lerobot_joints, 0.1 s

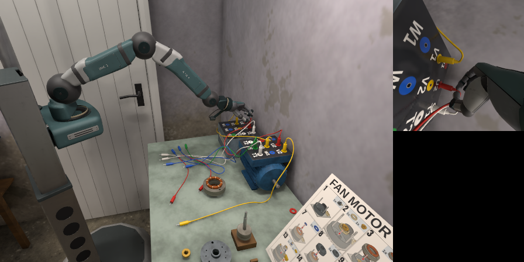R joints 28 61 79 -25 -63, 734 -382 153, 29 -76 -58, 95 30 8, 1, tips 17 32 106, 19 52 108, 7 43 74. Torso joints 754. Base. Camera -112 -967 657, 56 67 -49, 75 -66 -3
{"j1.pos": 27.9, "j2.pos": 60.6, "j3.pos": 78.6, "j4.pos": -24.8, "j5.pos": -62.8, "grip.pos": 1, "thumb_x.pos": 17.5, "thumb_y.pos": 32.2, "thumb_z.pos": 106.0, "index_x.pos": 18.9, "index_y.pos": 52.3, "index_z.pos": 108.3, "middle_x.pos": 6.6, "middle_y.pos": 43.3, "middle_z.pos": 73.6, "t1.pos": 754.3, "forward.pos": 0.0, "left.pos": 0.0, "turn_left.pos": 0.0}

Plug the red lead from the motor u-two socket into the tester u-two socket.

{"j1.pos": 27.9, "j2.pos": 60.7, "j3.pos": 78.6, "j4.pos": -24.8, "j5.pos": -62.8, "grip.pos": 0, "thumb_x.pos": 18.0, "thumb_y.pos": 37.2, "thumb_z.pos": 104.5, "index_x.pos": 20.0, "index_y.pos": 47.8, "index_z.pos": 105.4, "middle_x.pos": 6.6, "middle_y.pos": 43.4, "middle_z.pos": 73.8, "t1.pos": 754.3, "forward.pos": 0.0, "left.pos": 0.0, "turn_left.pos": 0.0}
